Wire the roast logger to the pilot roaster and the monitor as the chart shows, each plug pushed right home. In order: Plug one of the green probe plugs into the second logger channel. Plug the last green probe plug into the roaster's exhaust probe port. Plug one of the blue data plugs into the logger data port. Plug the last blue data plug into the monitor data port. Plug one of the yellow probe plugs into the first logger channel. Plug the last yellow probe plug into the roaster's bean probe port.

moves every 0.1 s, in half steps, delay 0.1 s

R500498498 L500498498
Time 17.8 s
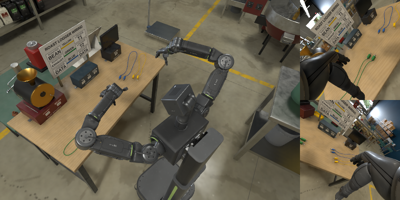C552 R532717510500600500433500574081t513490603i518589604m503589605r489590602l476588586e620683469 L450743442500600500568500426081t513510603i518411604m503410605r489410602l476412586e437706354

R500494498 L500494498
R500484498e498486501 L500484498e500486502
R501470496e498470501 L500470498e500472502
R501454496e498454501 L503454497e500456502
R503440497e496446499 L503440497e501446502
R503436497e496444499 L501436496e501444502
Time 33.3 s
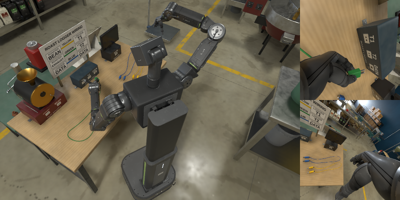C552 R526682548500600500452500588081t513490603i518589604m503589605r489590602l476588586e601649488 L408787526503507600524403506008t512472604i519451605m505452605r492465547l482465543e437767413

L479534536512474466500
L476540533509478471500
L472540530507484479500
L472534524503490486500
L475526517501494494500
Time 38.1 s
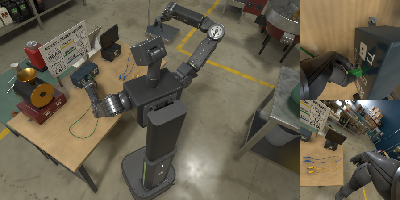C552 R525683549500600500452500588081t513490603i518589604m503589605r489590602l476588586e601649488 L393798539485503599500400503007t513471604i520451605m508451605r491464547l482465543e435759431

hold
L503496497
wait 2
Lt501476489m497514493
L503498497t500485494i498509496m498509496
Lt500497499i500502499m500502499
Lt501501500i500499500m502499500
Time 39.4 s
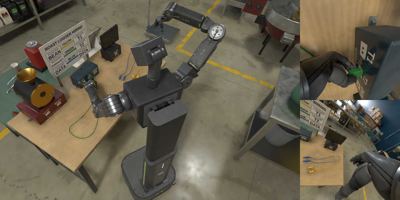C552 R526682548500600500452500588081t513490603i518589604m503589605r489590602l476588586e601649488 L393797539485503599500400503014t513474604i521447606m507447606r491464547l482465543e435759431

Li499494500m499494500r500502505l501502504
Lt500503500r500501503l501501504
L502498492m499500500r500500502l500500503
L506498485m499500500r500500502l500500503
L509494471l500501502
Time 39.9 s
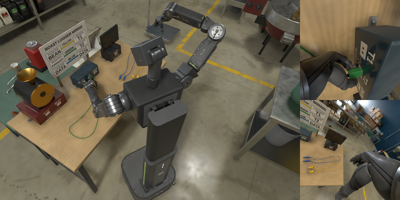C552 R526683549500600500452500588081t513490603i518589604m503589605r489590602l476588586e601649488 L393798538485503599500400503027t512481604i520440605m506441605r492466552l482467548e436759430

L515486456r500500502l500500501
L517474445500500500500r500500502l500500501
L521456437
L523444438499502504500t500501501i500499500m500499500r500500502
L525440440500506510500r500500501
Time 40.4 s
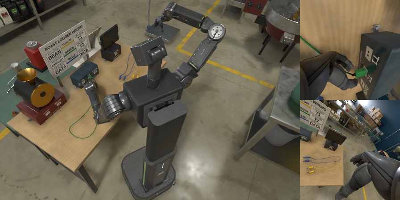C552 R526682548500600500452500588081t513490603i518589604m503589605r489590602l476588586e601649488 L397793529485504599500400504028t512481604i520440605m505441605r492466555l482467550e438766419

L527448447498512516500
L528464451496518526500e510516451
L528478453495524532500e505512452
L529490456493528537500e500508449
L529494456493528539500e489502444
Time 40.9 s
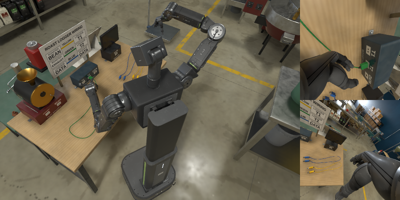C552 R526682548500600500452500588081t513490603i518589604m503589605r489590602l476588586e601649488 L403785518495506600517402506030t512482605i520440605m505440605r492466555l482467550e440769407

L531498456492528541500
L529498456492528541500
L531500456493528539500
L529498457493528539500
L531498458491528539500
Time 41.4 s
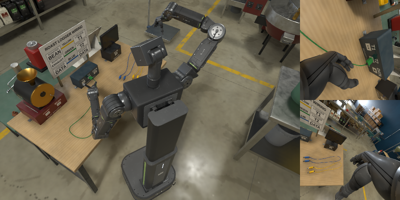C552 R526682548500600500452500588081t513490603i518589604m503589605r489590602l476588586e601649488 L409785509512513598546411506030t512482605i520439605m505440605r492466555l482467550e437769395

L529496457491528539500
L531498456491528539500
L531496456493528539500
L531496458493528539500e475482451
L531496458493528539500
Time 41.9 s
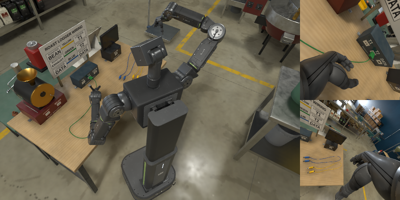C552 R526682548500600500452500588081t513490603i518589604m503589605r489590602l476588586e601649488 L416785500526525593570429500030t512482605i520439605m505440605r492466555l482467550e433766384

L531498458493528539500
L531496458493528539500
L533498458491528539500
L533498458491528539500
L533502458491528539500
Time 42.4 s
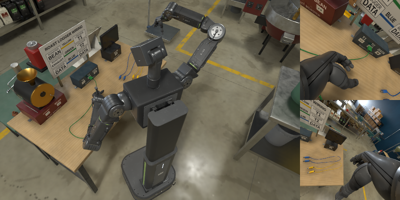C552 R526682548500600500452500588081t513490603i518589604m503589605r489590602l476588586e601649488 L423785491535540585586451487030t512482605i520439605m505440605r492466555l482467550e429762375

L533506456493528539500e483474461
L533512458493528539500
L534518459492528541500
L533524458490528541500
L534530459491528539500
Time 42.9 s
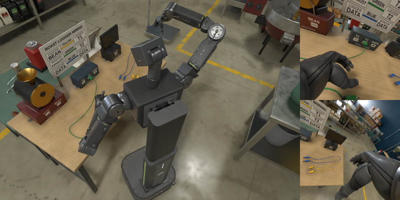C552 R526682548500600500452500588081t513490603i518589604m503589605r489590602l476588586e601649488 L430787482537556574593477471030t512482605i520439605m505440605r492466555l482467550e427757367

L533536458491526537500
L529536464494524534500
L522528470496518526500
L515520479496514518500
hold
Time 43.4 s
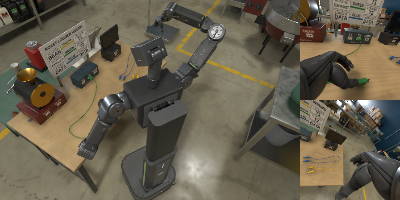C552 R526682548500600500452500588081t513490603i518589604m503589605r489590602l476588586e601649488 L436794474533568565590498456030t512482605i520439605m505440605r492466555l482467550e429755362

hold
hold
hold
L503504503
L504508509502498500500
L508518518e514520520
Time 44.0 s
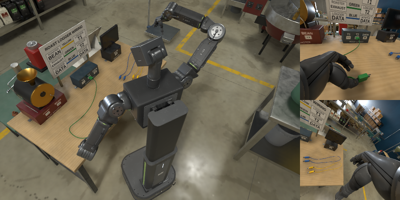C552 R526682548500600500452500588081t513490603i518589604m503589605r489590602l476588586e601649488 L437796474533570564589500454030t512482605i520439605m505440605r492466555l482467550e429756362

L510526525e518526527
L513534530500498500500e523530532
L515536530e527530533
L514532526500498500500e526526531
L513528522e521520525
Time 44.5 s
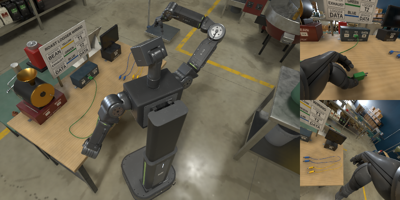C552 R526682548500600500452500588081t513490603i518589604m503589605r489590602l476588586e601649488 L439802480532569564589500455030t512482605i520439605m505440605r492466555l482467550e434762368

L509518514
L504512507
L501506502
hold
hold
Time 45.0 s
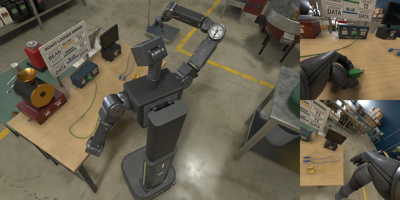C552 R526682548500600500452500588081t513490603i518589604m503589605r489590602l476588586e601649488 L440806483532569565590500456030t512482605i520439605m505440605r492466555l482467550e436763370

Lt500495500i500503500m500503500
Lt500493500i500505500m500505500
Li500505500m500506500
Lt500494500i500505500m500506500
Lt500494500i500505500m500506500
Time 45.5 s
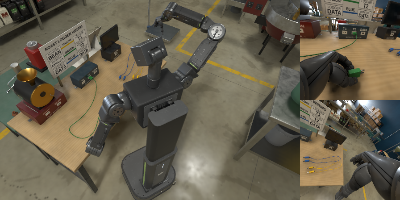C552 R526682548500600500452500588081t513490603i518589604m503589605r489590602l476588586e601649488 L440806483532569565590500456018t512476605i520444605m505445606r492466555l482467550e436763370

Lt500494500i500505500m500506500
Lt500494500i500506500m500506500
Lt500499499i500506499m500501499
Lt501492498i500504499m500505498
Lt502483494i499507497m499508496r500500498l501500498
